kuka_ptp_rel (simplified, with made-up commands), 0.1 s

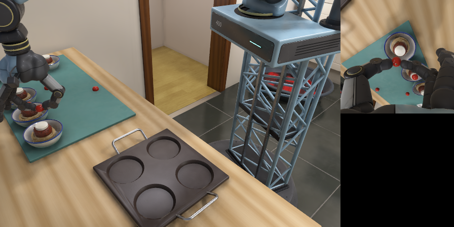R joints -7 48 -9 90 10 43 10, 797 12 105, -1 0 -100, 96 -28 -1, 17, tips 0 -23 157, 30 102 172, 0 17 160, -30 103 173. Torso joints 589. Base. Camera 694 754 552, -31 -75 -59, -92 39 -1

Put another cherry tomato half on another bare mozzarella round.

PTP_REL {A1 -0.03, A2 0.04, A3 -0.01, A4 -0.18, A5 -0.03, A6 0.14, A7 0.07}
GRIP(1.8)
